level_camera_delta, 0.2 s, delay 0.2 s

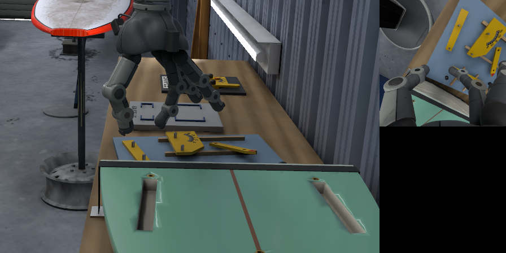R -53 305 1003, 0 100 -1, 78 0 62, 46, tips 0 -45 176, 30 125 157, 0 24 178, -30 125 157. Camera 414, 1 30 95, 100 -5 0

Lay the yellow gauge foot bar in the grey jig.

R483538569501527499475t500520500i500500500m500494500r500500500
